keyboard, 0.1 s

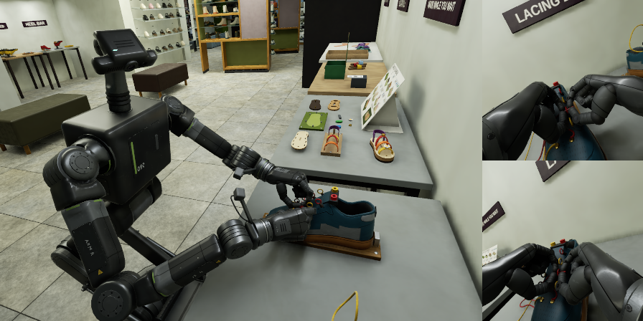R 140 500 623, 51 35 79, 85 -34 -40, 0, tips 18 37 106, 19 52 107, 7 45 63, -10 43 56, -22 41 51. L 144 500 632, 41 78 -46, -78 57 27, 0, tips 18 -38 106, 19 -52 108, 7 -45 63, -10 -43 56, -22 -42 51. Base. Camera 607, -3 47 88, 100 6 0

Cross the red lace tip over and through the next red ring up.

R> thumb 0 1 -1 index 0 -1 -1 little 0 1 0 L> thumb 0 5 2 index -1 -6 1 middle 0 1 4 ring 0 -1 2 little 1 2 4
